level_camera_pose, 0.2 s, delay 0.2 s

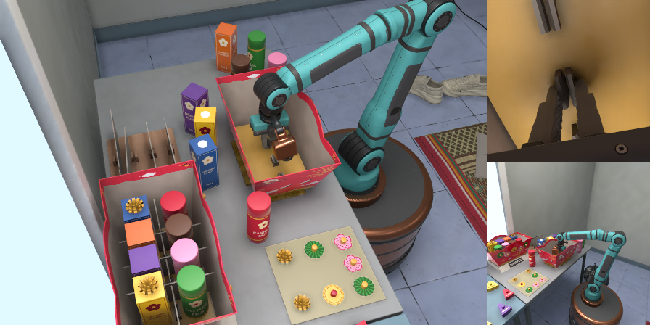R 84 1165 1044, 0 100 0, 96 0 28, 15. Base. Camera 1188, 0 77 64, 100 -1 0
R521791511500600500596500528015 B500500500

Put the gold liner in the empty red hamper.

R521794511500600500596500528027
